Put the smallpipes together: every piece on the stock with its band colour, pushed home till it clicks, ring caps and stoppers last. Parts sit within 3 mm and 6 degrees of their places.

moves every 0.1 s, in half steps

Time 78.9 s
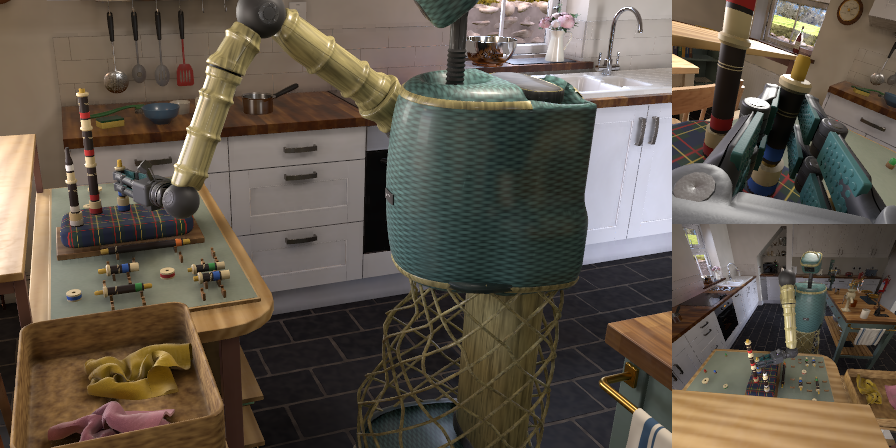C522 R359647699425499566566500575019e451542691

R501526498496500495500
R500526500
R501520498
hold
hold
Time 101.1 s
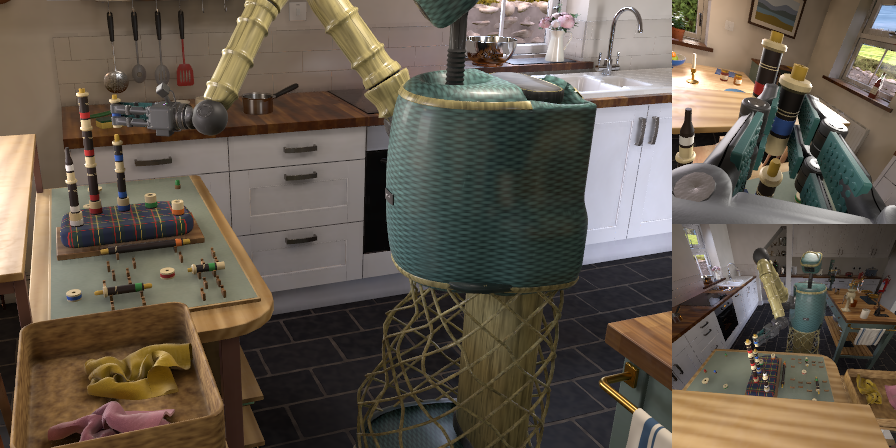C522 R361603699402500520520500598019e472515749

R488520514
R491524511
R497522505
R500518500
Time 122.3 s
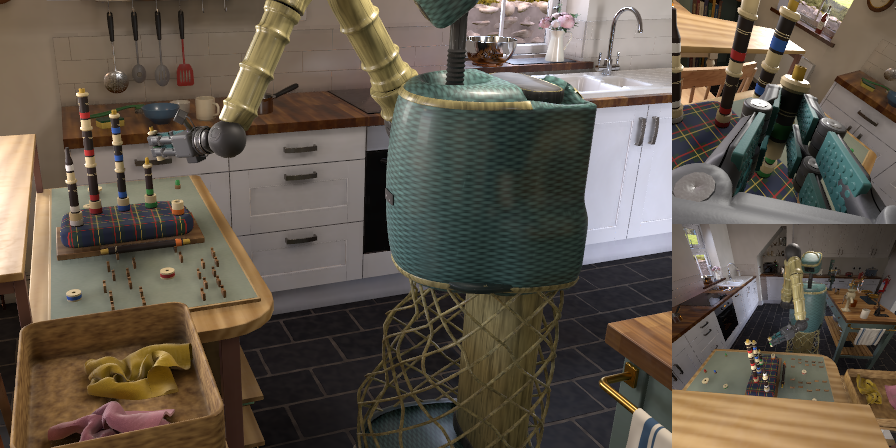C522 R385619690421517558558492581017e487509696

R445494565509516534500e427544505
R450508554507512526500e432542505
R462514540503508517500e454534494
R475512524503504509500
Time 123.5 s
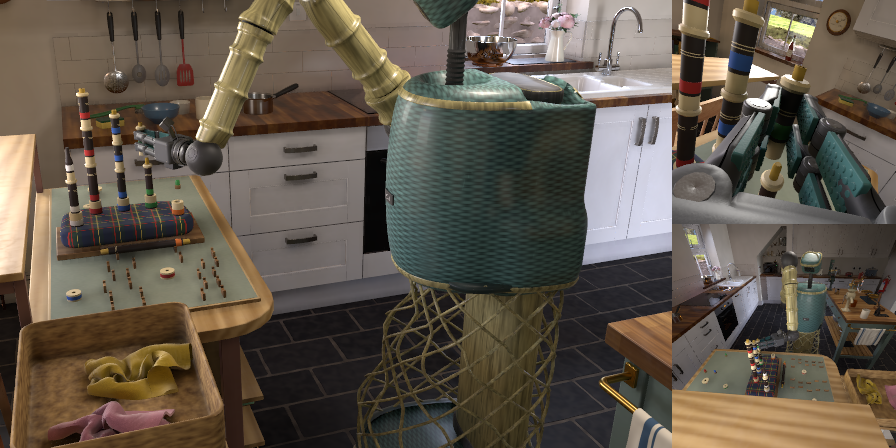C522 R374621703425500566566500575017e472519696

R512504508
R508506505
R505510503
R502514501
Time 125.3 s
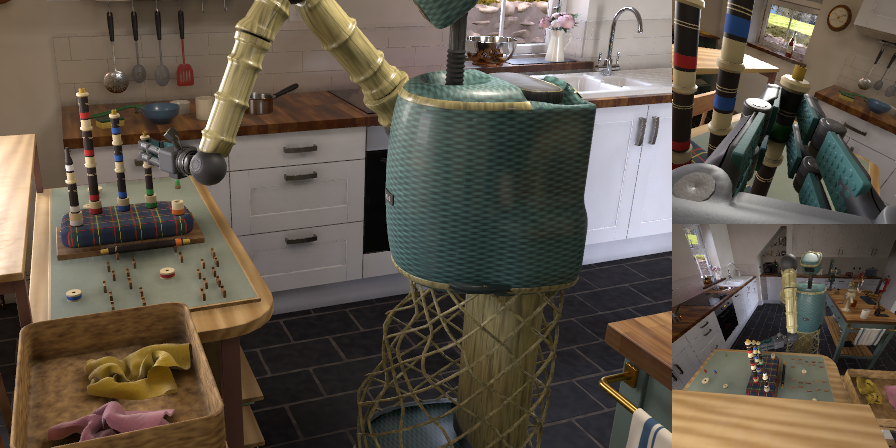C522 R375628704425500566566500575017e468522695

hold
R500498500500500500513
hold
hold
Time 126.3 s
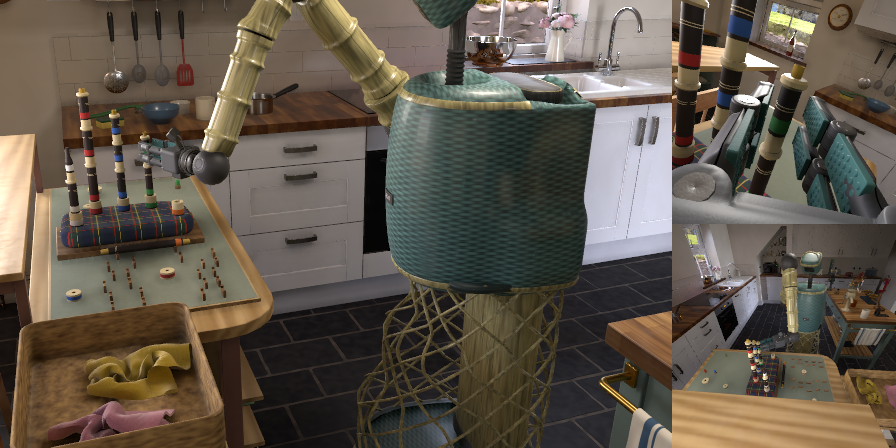C522 R378627702425502566566499575030e470521695

R535484468494482465500e553444554
R529486471491480458500e550444581
R518496476490478457500e538454592
R508510477489478455500e524468595
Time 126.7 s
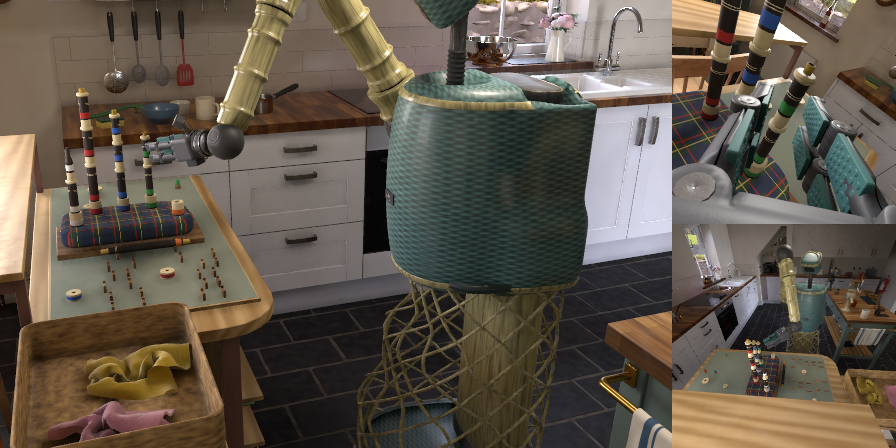C522 R384625696420528553552486584030e480510710

R505516477490476453500
R504522476489476455500
R502524475489478455500
R499530476490476453500
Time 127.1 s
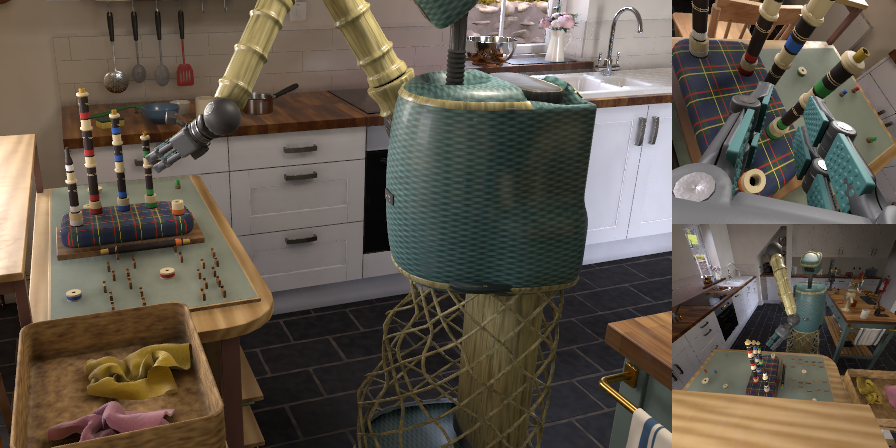C522 R385630690427558537530478593030e481508729

R498532474489476455500
R499532476489476455500
R499532476491476456500
R498534477491478456500
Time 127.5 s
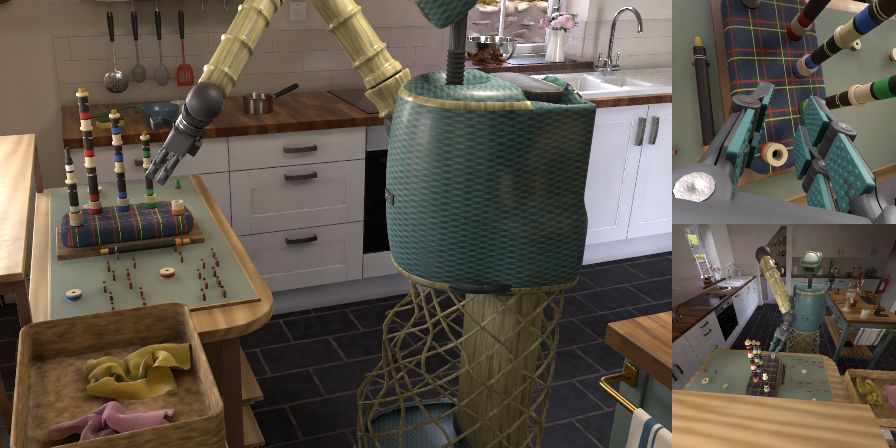C522 R385637685446582520505479598030e473514747

R499536476489478455500
R499542473490478453500
R498548470490478453500
R498558463489476455500
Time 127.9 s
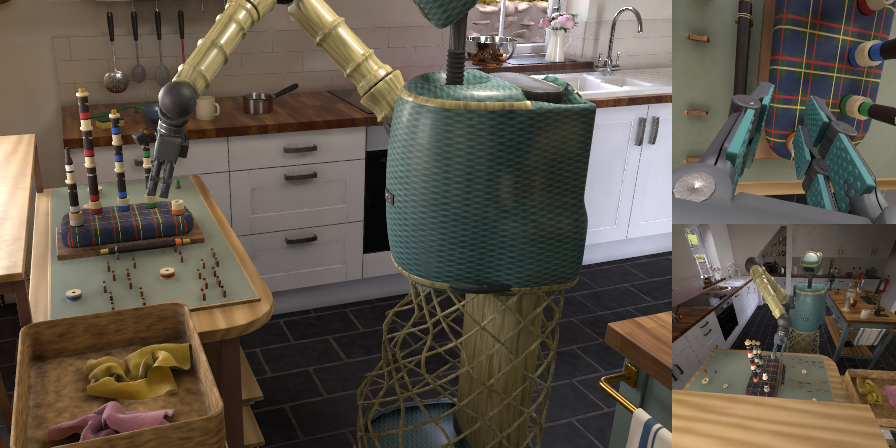C522 R385645679475597507482488598030e458530760

R498568460490478457500
R498574460495484468500
R498570463496492481500
R500548471
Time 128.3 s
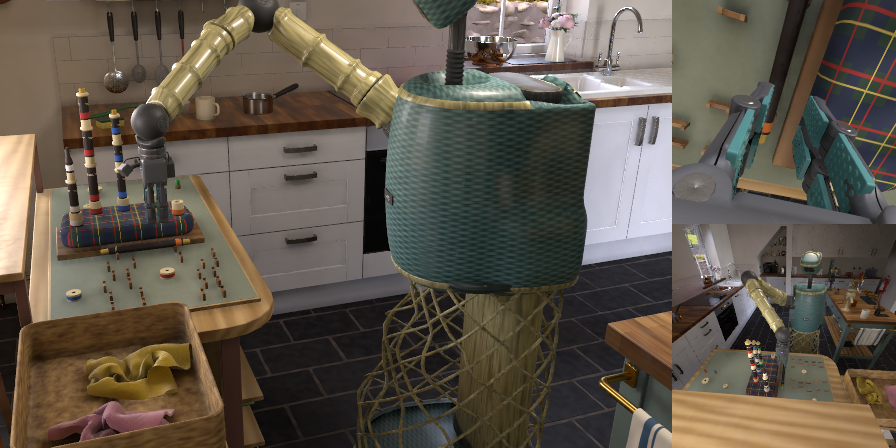C522 R384661670499600501469499595030e443548759

R500524486498498499500
R501508496
hold
hold
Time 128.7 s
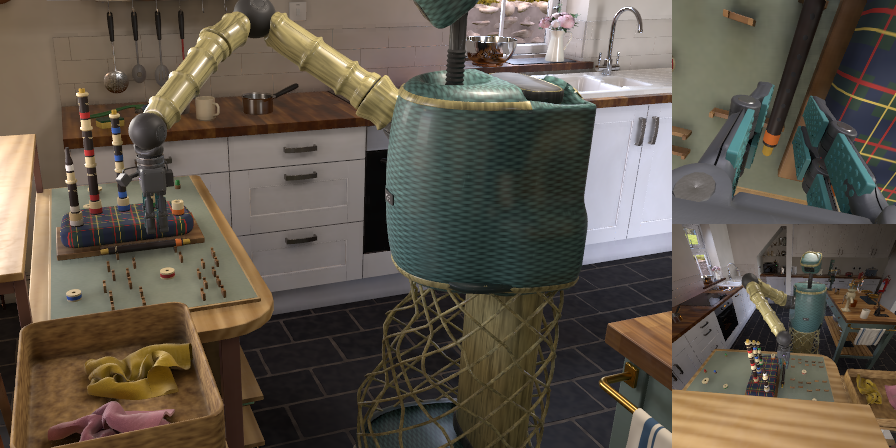C522 R384664668500600500468500595030e441550757

hold
R503518499
R503536499
R500546500
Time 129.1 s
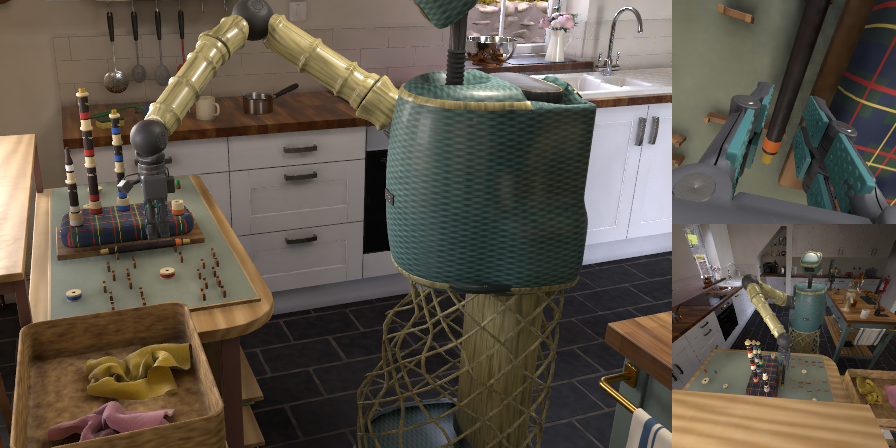C522 R384669668500600500468500595030e440551756

R500544500
R500534500
R501524498
R500512500
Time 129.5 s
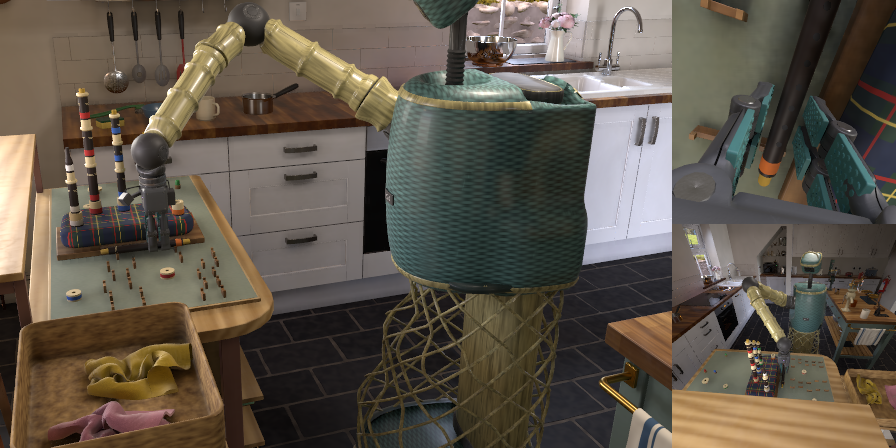C522 R384676668500600500468500595030e438555755

hold
hold
R500500500500500500470
hold
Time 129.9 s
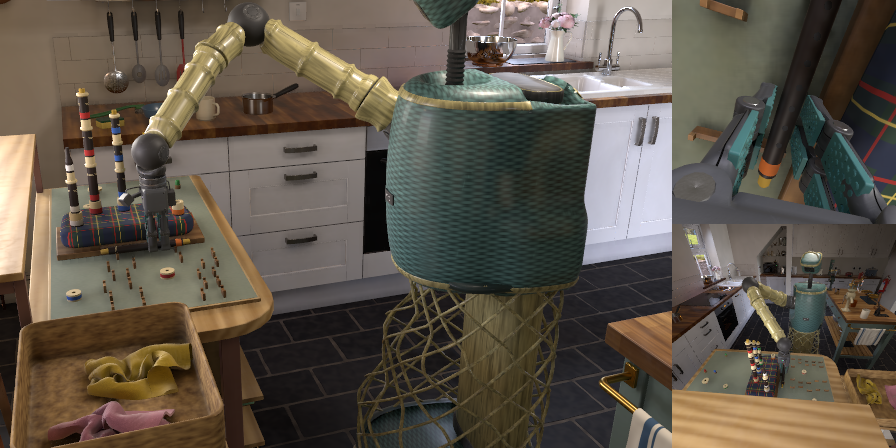C522 R384676668500600500468500595025e438555755

hold
hold
R500500500
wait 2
R500484500
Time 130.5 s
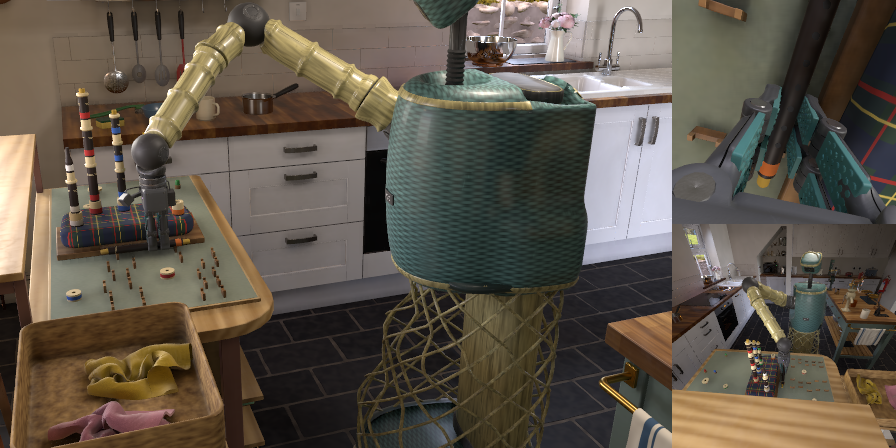C522 R384676668500600500468500595017e437555755

R502462501501502503500
R505436503503508514500
R510422507506514528500
R513426509509518537500
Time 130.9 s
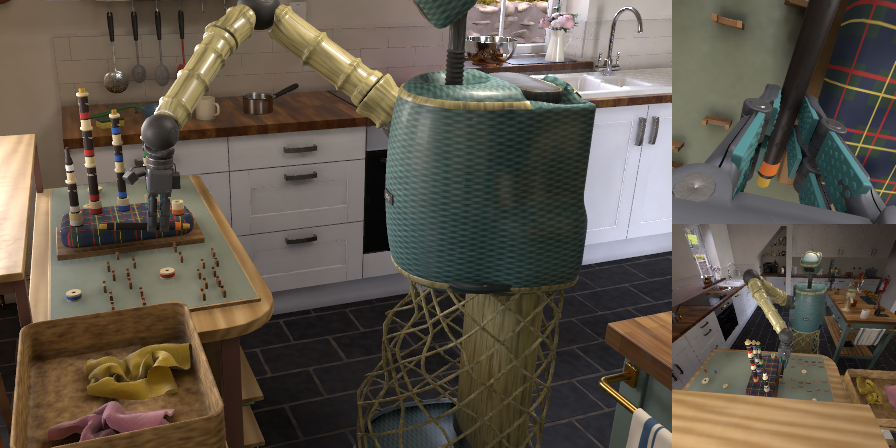C522 R385662670485599503476493597017e445544755

R516440508509520542500
R513452509509522544500e580396419
R514456512509524544500e584402397
R518458509511524545500
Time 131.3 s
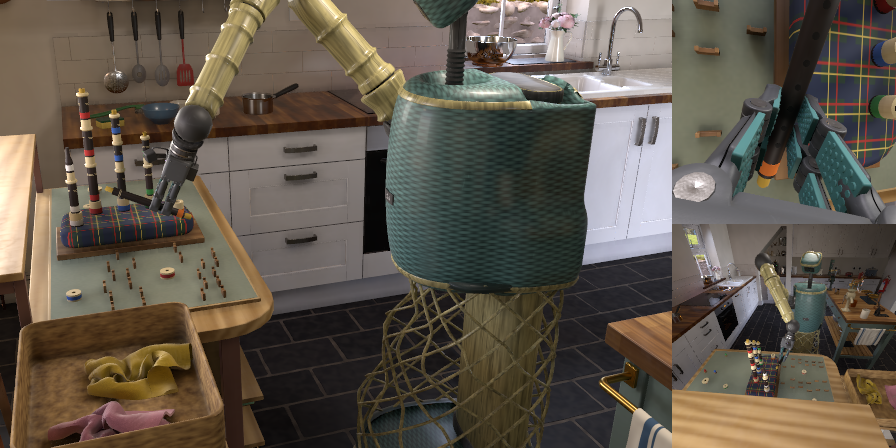C522 R388652672455588514497483598017e462522739

R522460507512522544500
R524462504510522543500
R525464502509524544500
R531466501511524545500
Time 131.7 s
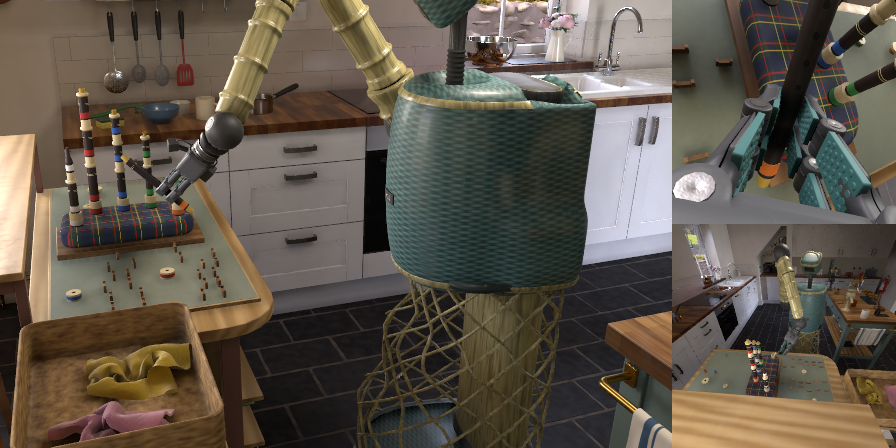C522 R394643673433568530521479595017e480510713

R534468499511524545500
R535472497509522544500e543506394
R535474494509522544500e514516428
R534476499510524543500e484526451
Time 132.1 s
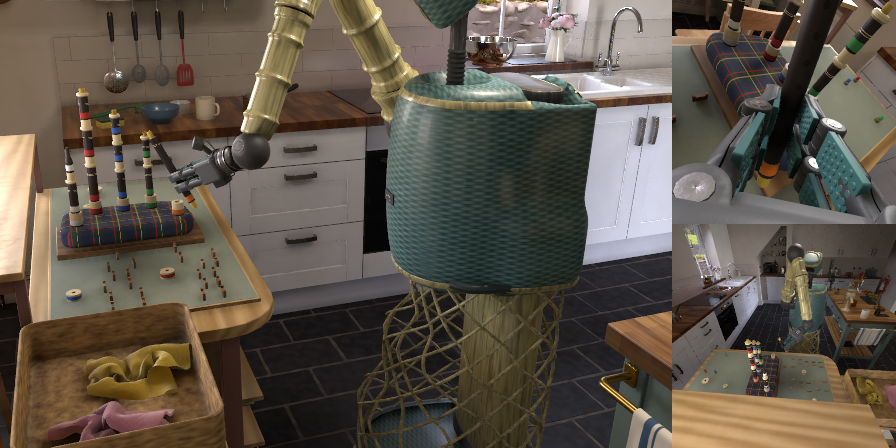C522 R402637673421540546543483589017e489510692

R531478501509524544500e466534461
R520482506509522544500e450542470
R510488514510522540500e439548479
R491498525509518534500e431550493
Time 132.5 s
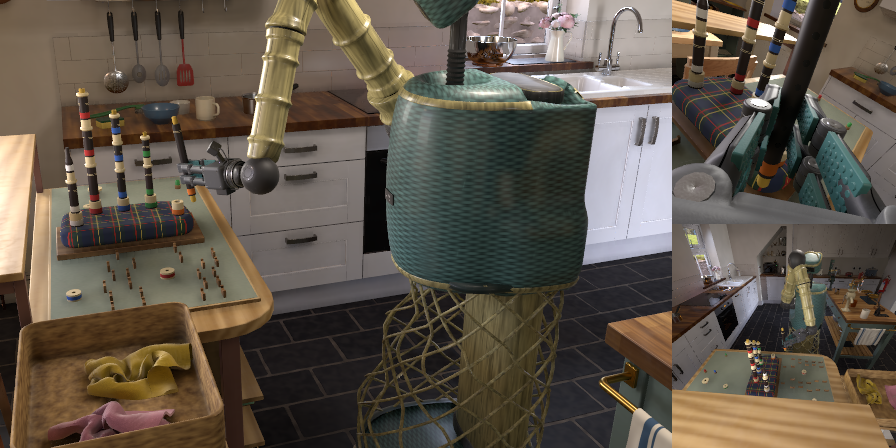C522 R406633675422512561561494579017e480517686

R477506531507514526500e433548504
R474512528503510517500e451538506
R477510523502506511500
R486506515
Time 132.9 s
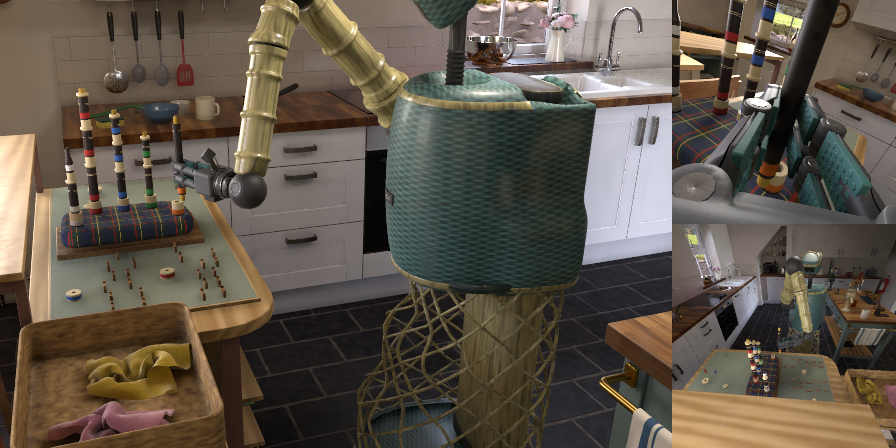C522 R400635681425501566566500575017e470525686

R493504507502502501500
R497502505
hold
hold
hold
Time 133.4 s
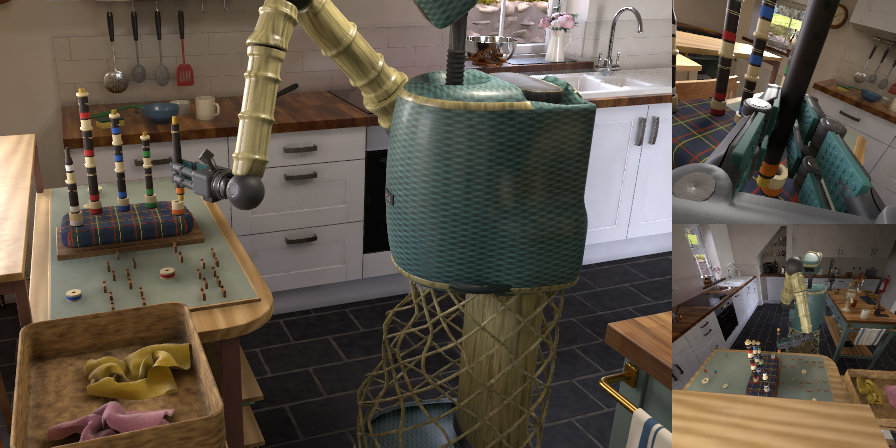C522 R400635681425500566566499575017e469526686

hold
R495502511499500502500
R490504522
R487506530
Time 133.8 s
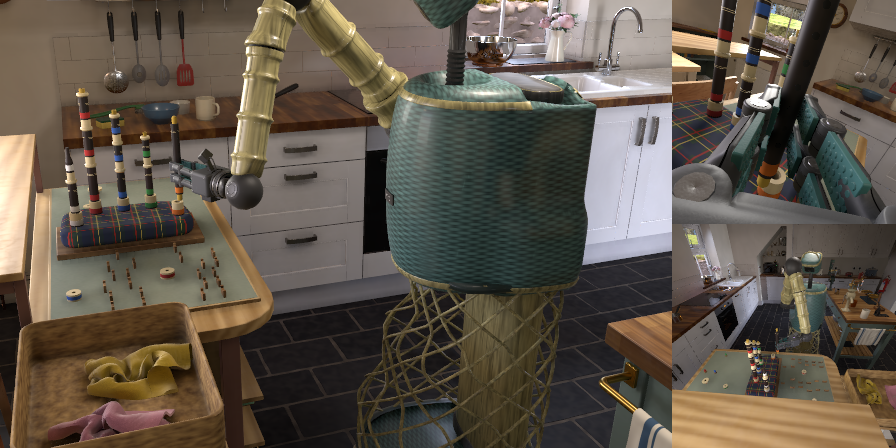C522 R398636685425500566566500575017e468526687

R487506534
R489506531
R489506524
R492506516
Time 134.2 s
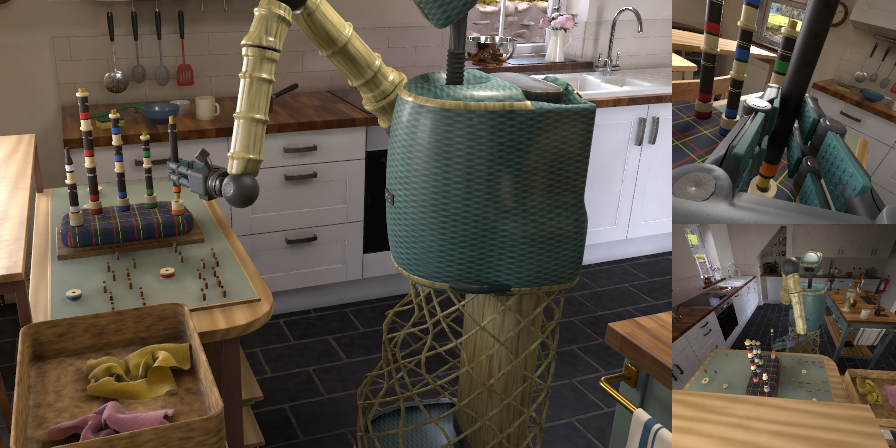C522 R395638691425500566566500575017e465527691

R495508511
R499510504
R500512500
R501516498
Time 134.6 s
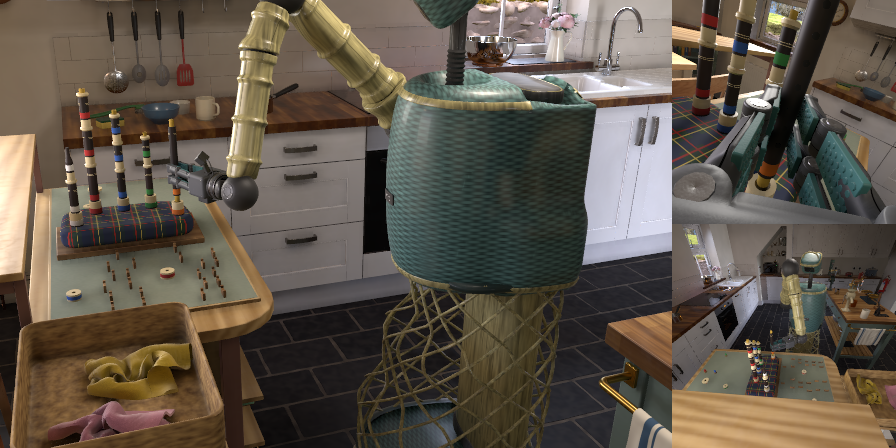C522 R395640692425500566566500575017e464528691

R500518500
R500518500
R500520500
R500520500497500498500
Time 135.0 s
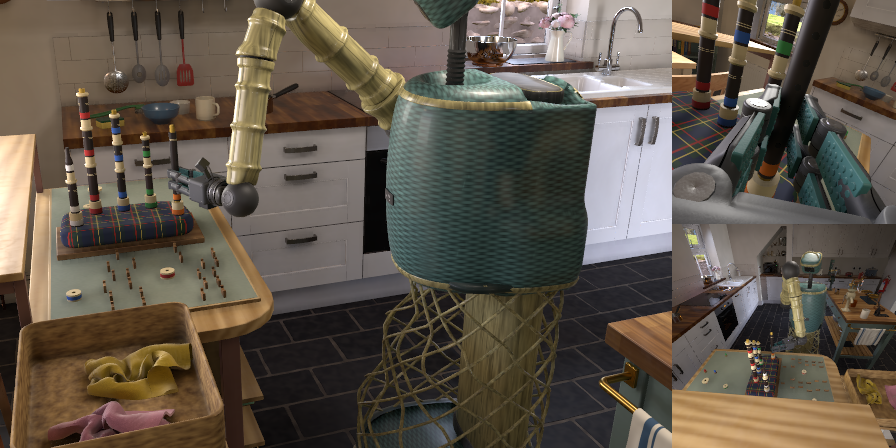C522 R395643692425499566566500575017e461531689

R500522500
R501518498498500496500
hold
hold
R501506498
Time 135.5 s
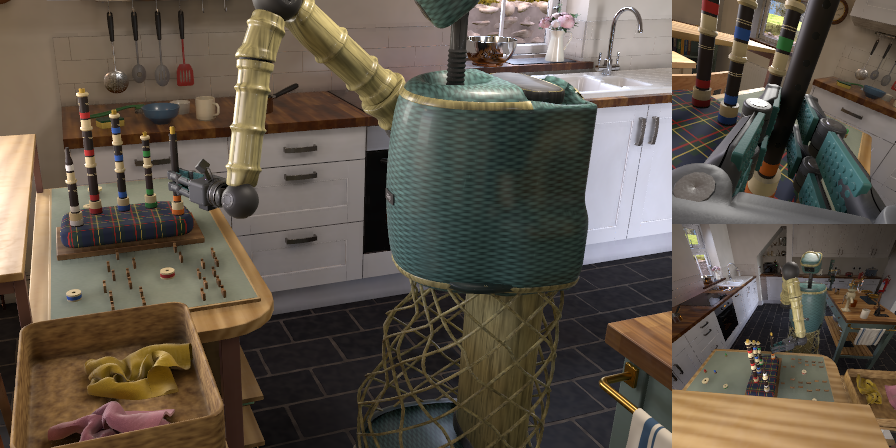C522 R395644692425500566566500575017e460532689

R501500498498500499500
R501498498
hold
hold
R501498498500500500513
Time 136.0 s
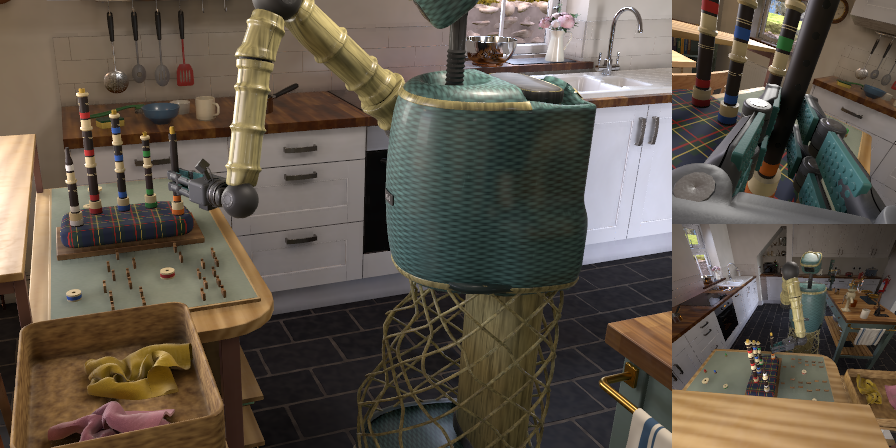C522 R395644692425500567567500575017e461532689

hold
hold
hold
hold
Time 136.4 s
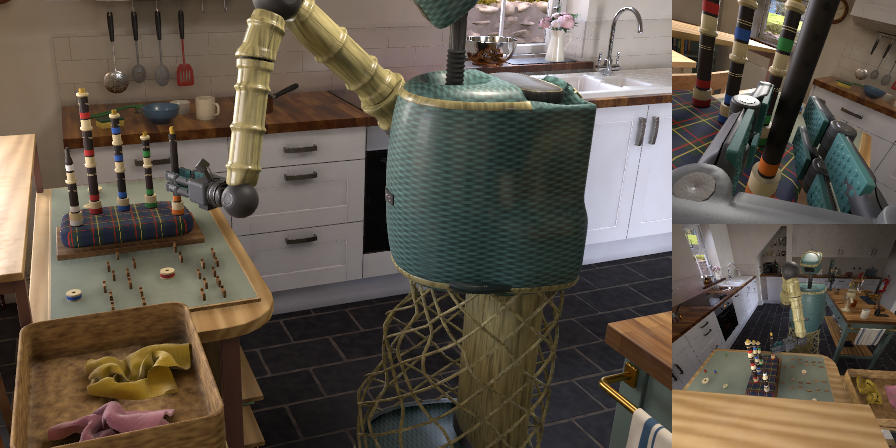C522 R395644692425500567567500575030e461532689

hold
R514496490500500500535
R528488480498500499500
R539454478493504496500
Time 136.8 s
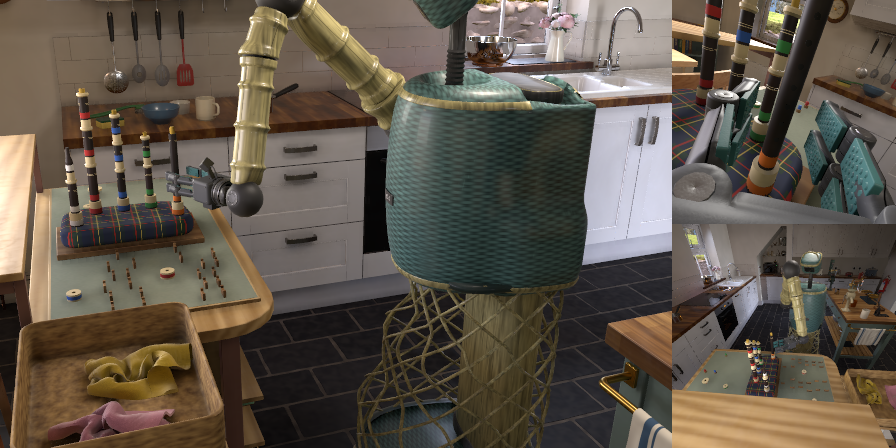C522 R399642689426502567567500574065e463530689

R544418481489508495500
R542394494486510493500
R536384504482510491500
R521382516481510490500
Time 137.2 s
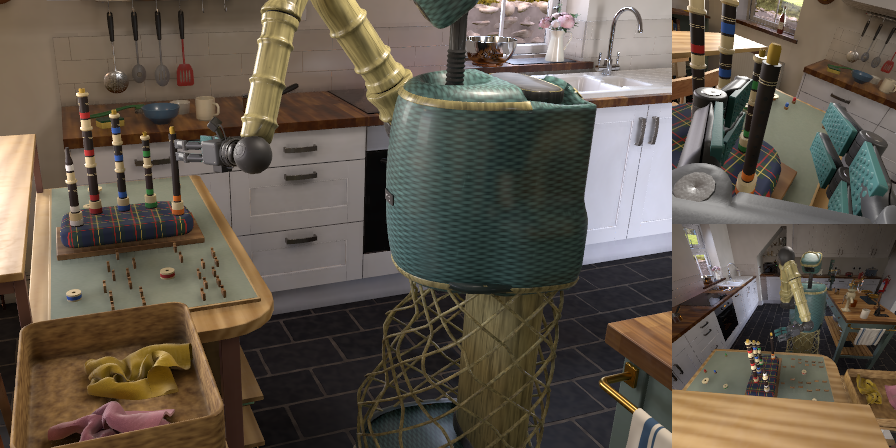C522 R407619688431514571572505569065e477513704

R509386530481508490500
R486394546481506490500
R463404560479504488500
R438426565482504488500
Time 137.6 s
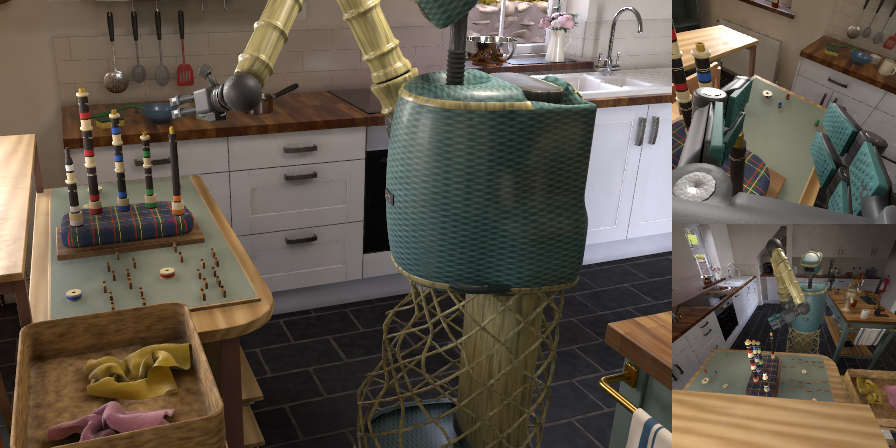C522 R403596699436532570575509565065e491502733

R422448568483502489500
R411466570483502489500
R411478578483502489500
R415492583485504490500
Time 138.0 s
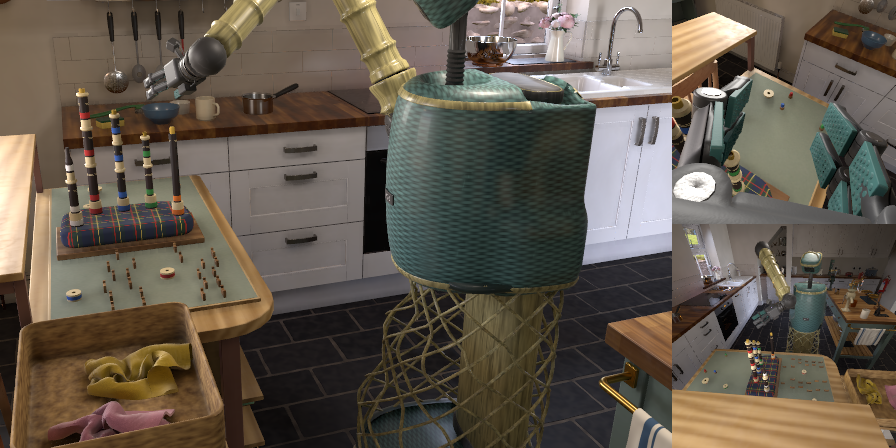C522 R384589716441547566578510562065e489506755

R417504587485506490500
R420518586483508489500
R421528587481510490500
R423542584478510486500
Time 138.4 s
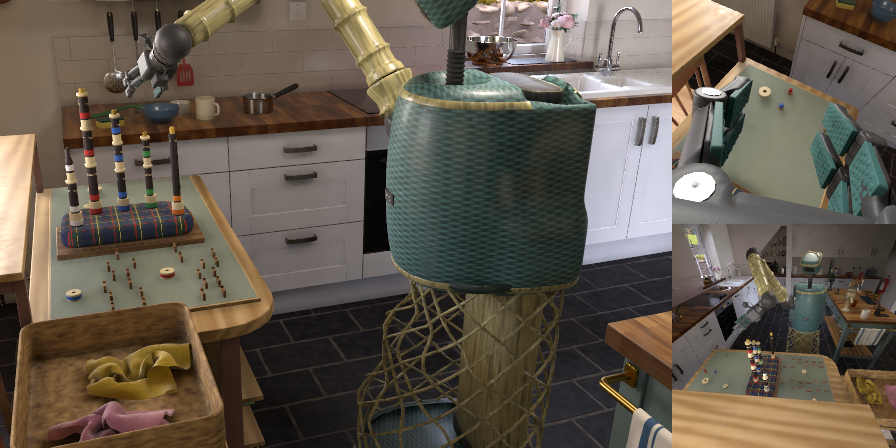C522 R368593733449559563582511556065e481515770

R428556577473510482500
R429566571470506480500
R432572568469498477500
R431578565469496477500
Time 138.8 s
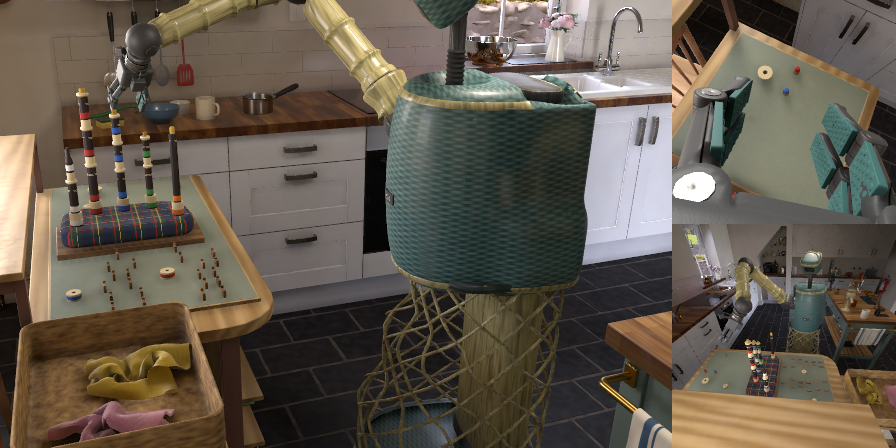C522 R350608752464581547586509551065e471530784

R433582561470498480500
R435584558470502483500
R439584556473506482500
R440586554475510484500
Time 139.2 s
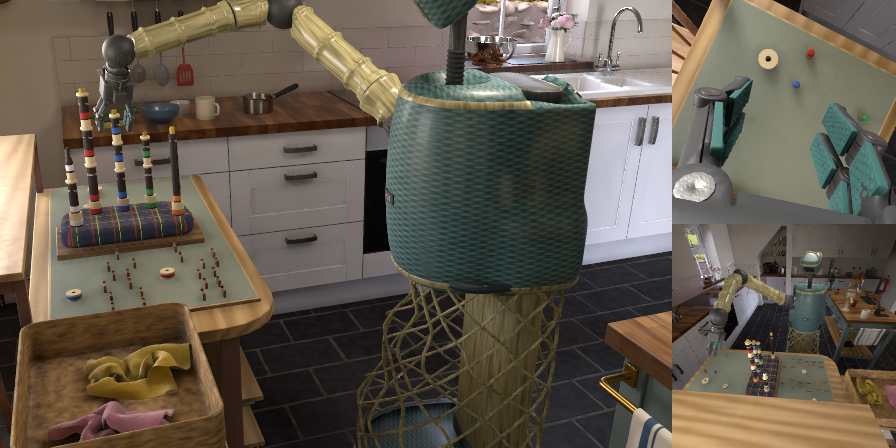C522 R336627765478593528588506546065e459548793

R441590550477512485500
R440596547478512486500
R443602544478514486500
R445600536480512487500
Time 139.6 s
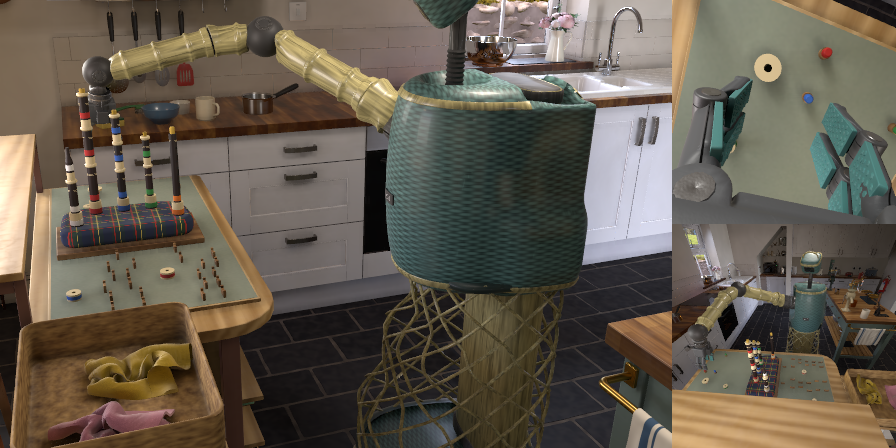C522 R324645775491598515593503537065e445567791

R448596528481510490500
R456582519484508492500
R465568513487506491500
R478542505492502495500
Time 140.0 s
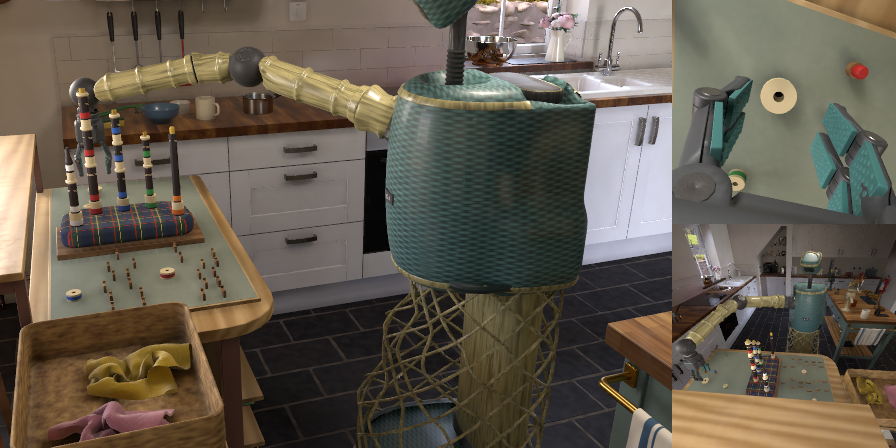C522 R314665781500600501595499531065e434588784

R488520500496500499500
R498504499
hold
hold
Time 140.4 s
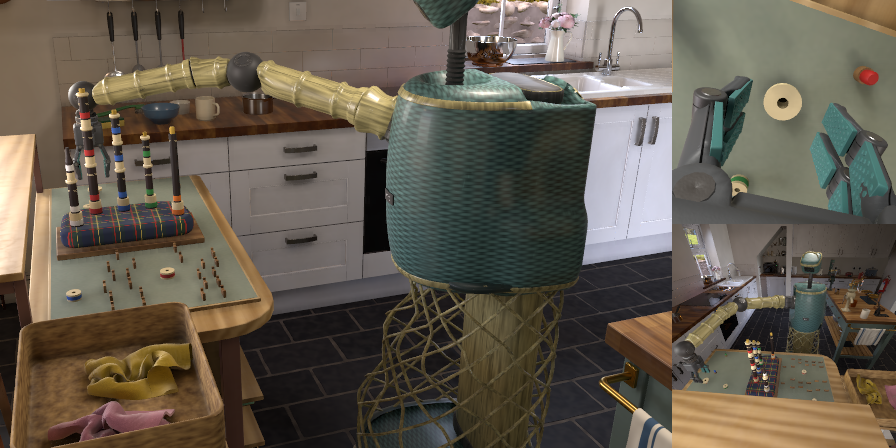C522 R313666781500600500595500531065e432592782

hold
hold
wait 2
R502496497
hold
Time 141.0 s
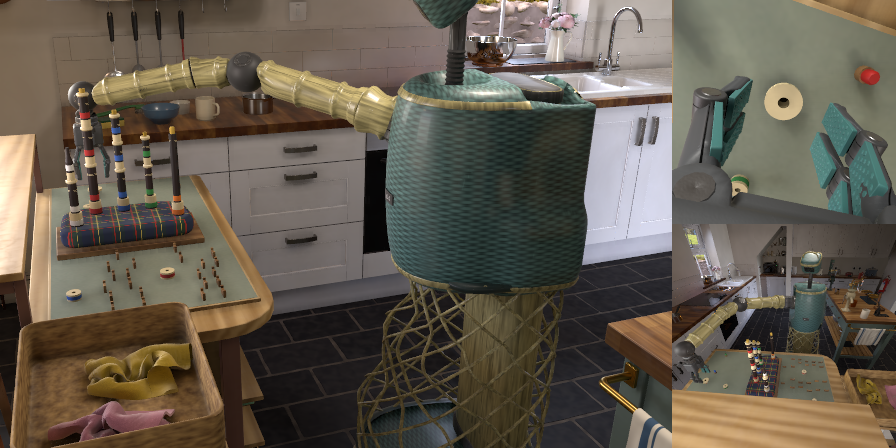C522 R313666781500600500595500531065e432591782

R501496498
hold
hold
R501516498
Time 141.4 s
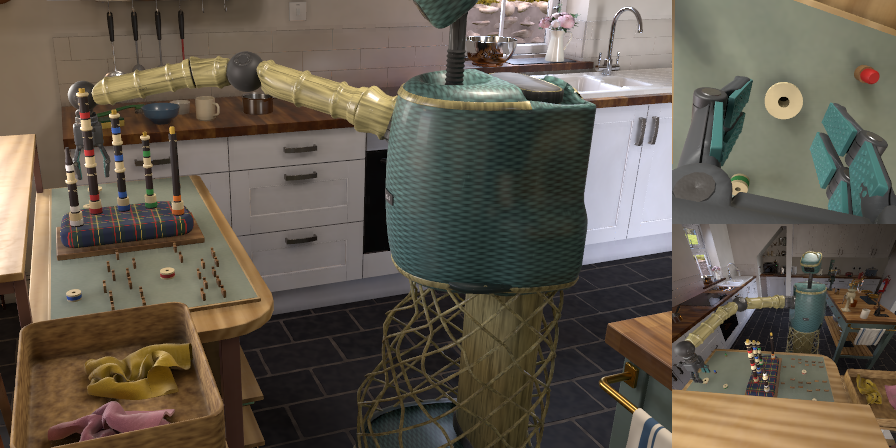C522 R313666781500600500595500531065e432591782

R501532498500498500500
R499542497
R498544499
R501534498
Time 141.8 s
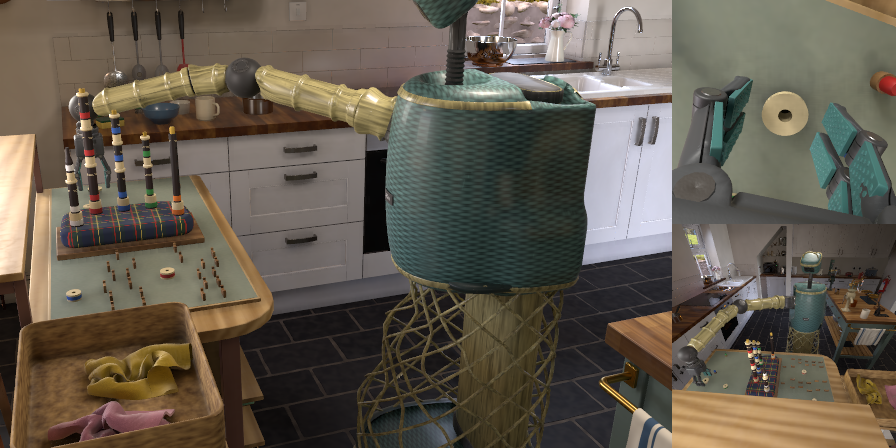C522 R313676781500600500595500532065e431595782

R503522499
R503510499
hold
hold
hold
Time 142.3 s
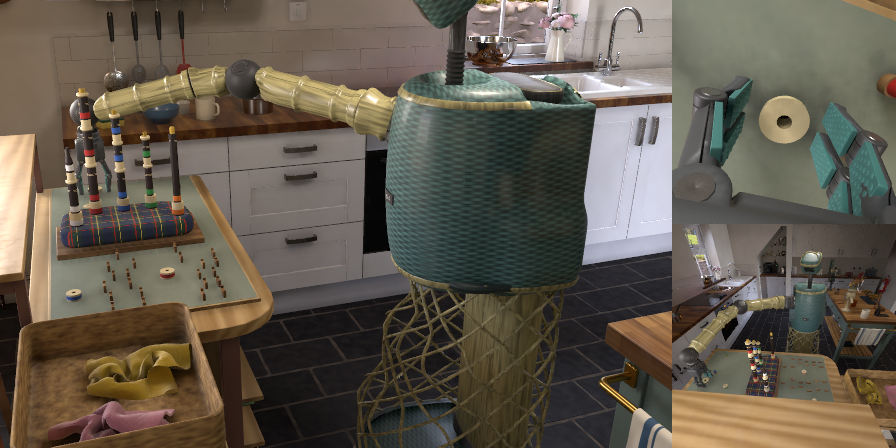C522 R313678781500600500595500532065e431597782

R501498498500500500460
R501498498500500500460
R501498498500500500460
R500498500500500500462
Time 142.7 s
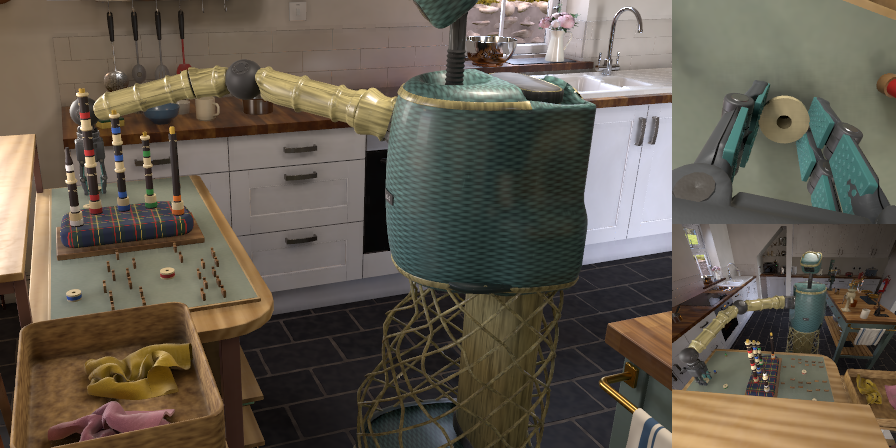C522 R313678781500600500595500532037e431597782

hold
hold
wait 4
R501482498
R502460497
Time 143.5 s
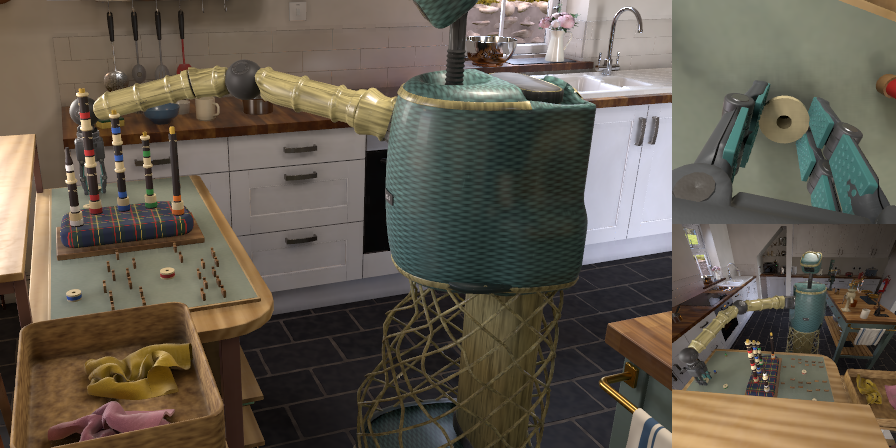C522 R313677781500600500595500532037e431596782

R510430488
R524410475
R541406455
R556416436500500500500
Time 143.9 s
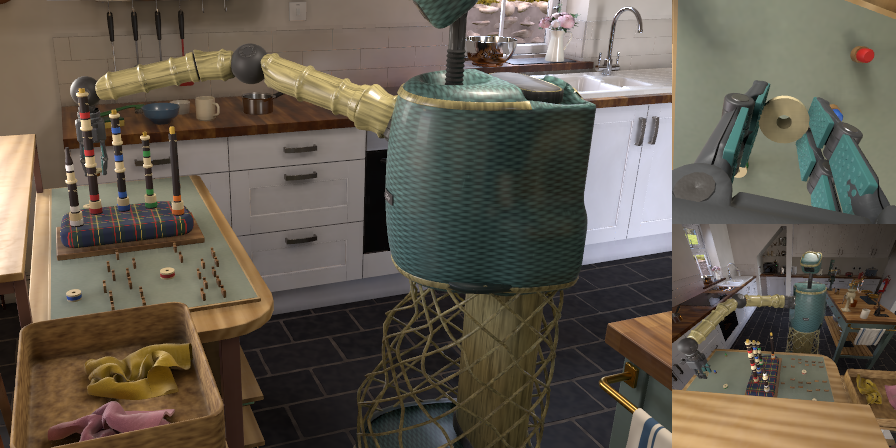C522 R318660776499600500595501532037e436584787

R562424428
R566428426
R567430424e541432515
R567430424
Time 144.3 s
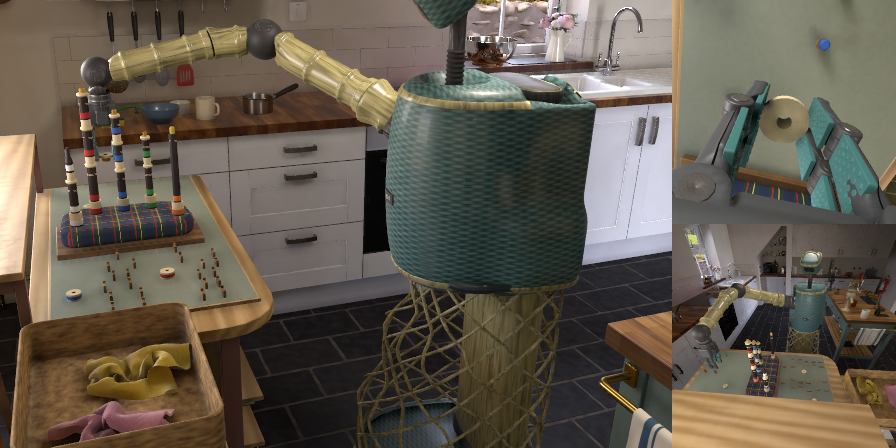C522 R331644760499600500595501532037e446567792

R567428424
R566428426
R566430426
R566430426
